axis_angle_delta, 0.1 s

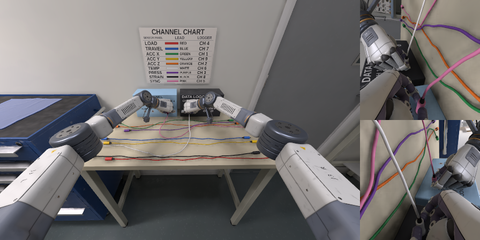R 823 -58 40, 73 2 -69, -3 100 0, 1, tips 22 35 106, 18 58 108, 7 45 63, -10 43 56, -22 42 51. L 820 78 41, 71 -2 -70, 4 100 0, 3, tips 20 -34 106, 18 -58 108, 6 -45 63, -10 -43 56, -22 -41 51. Base. Head 0 34. Camera 136 0 434, 83 0 -55, 0 -100 0

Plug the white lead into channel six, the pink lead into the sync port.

right position: -0.2 -0.1 0.0; rotation: 0.13 0.72 -0.68 0.4; gripper: 0.0; thumb: -0.3 1.8 -1.1; index: 0.4 -1.8 -1.2; middle: 0.0 0.0 0.0; ring: 0.0 0.0 0.0; little: 0.0 0.0 0.0
left position: -0.1 -0.2 -0.3; rotation: 0.20 0.97 0.12 0.4; gripper: 0.0; thumb: 0.0 -1.9 -1.0; index: 0.4 1.8 -1.2; middle: 0.0 0.0 0.0; ring: 0.0 0.0 0.0; little: 0.1 0.1 0.1
base: 0.0 0.0 0.0
head: 0.2 0.1
